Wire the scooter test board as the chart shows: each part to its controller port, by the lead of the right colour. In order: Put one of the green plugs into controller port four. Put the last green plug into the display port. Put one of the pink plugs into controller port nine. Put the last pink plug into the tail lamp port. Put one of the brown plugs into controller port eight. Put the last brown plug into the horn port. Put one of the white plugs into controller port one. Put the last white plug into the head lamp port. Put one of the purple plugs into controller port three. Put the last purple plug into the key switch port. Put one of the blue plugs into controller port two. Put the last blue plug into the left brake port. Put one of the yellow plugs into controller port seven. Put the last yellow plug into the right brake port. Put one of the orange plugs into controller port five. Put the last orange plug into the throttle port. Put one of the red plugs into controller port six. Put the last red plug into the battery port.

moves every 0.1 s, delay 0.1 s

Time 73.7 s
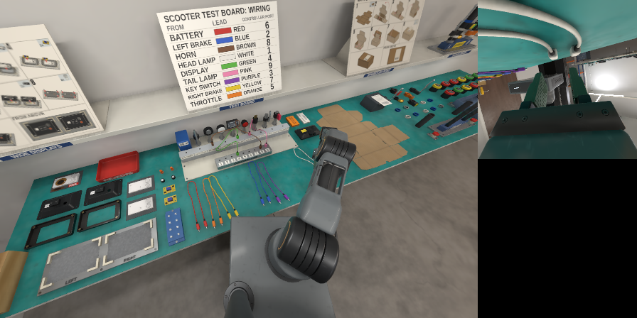C555 R604676356479557421597500474040e578604332 E500555

R499514502
R500515500500501500500
R500514500
R500510500
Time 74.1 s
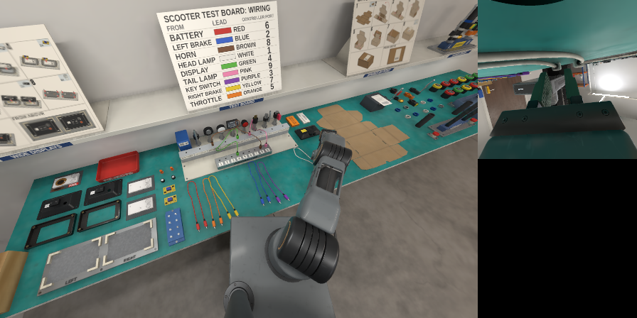C555 R603682356476557421596500471025e579611332 E500555

hold
hold
hold
R500502500500500500475
hold
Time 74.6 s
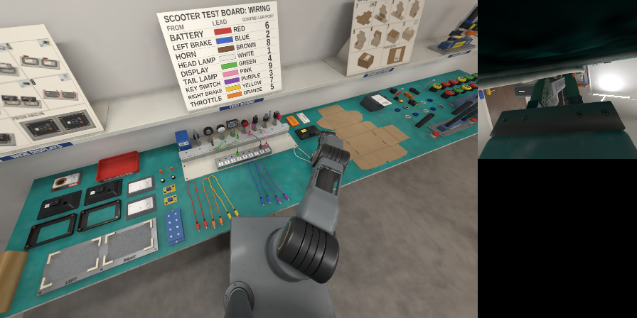C555 R603684356476557422596500471025e579613332 E500555

hold
hold
hold
hold
